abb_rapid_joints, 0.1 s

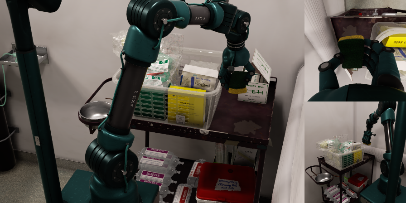R joints 36 16 97 -6 57 -121, 481 -309 1069, 18 -6 -98, 0 100 -6, 43, tips 0 -34 144, 35 27 147, 12 27 147, -12 27 146, -35 27 146. Camera -924 -443 1822, 81 26 -52, 30 -95 -2
MoveAbsJ [36.1,16.0,96.6,-5.7,56.8,-121.4], vmax, fine, tool0;
g_MoveTo 43.2;
Set_thumb [0.0,-34.2,144.3];
Set_index [34.5,26.8,146.6];
Set_middle [11.5,27.4,146.7];
Set_ring [-11.5,26.9,146.4];
Set_little [-34.5,26.6,146.3];

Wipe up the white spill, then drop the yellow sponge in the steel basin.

MoveAbsJ [34.5,9.3,104.5,-5.0,55.8,-120.5], vmax, fine, tool0;
g_MoveTo 28.7;
Set_thumb [0.0,-28.2,143.3];
Set_index [34.5,24.1,146.0];
Set_middle [11.5,24.3,145.8];
Set_ring [-11.5,24.9,146.5];
Set_little [-34.5,24.2,145.6];
